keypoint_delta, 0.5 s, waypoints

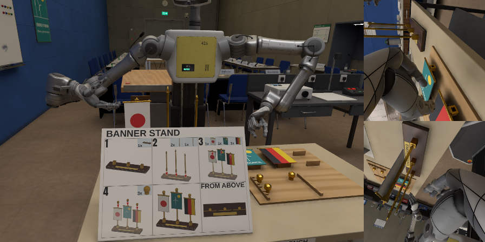R -298 215 1042, 94 -33 -8, 34 93 16, 104, tips 9 -10 133, 25 112 135, 7 113 135, -11 113 131. L 383 426 1125, 10 67 -74, 99 3 16, 17, tips 15 -28 134, 17 -74 135, 7 -47 80, -11 -44 71. Base. Camera 509, 1 31 95, 100 -2 0

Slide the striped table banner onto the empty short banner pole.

R500500499500501501500501501 L521526528503482487512485488t500501500i500501500m500501499r500500500
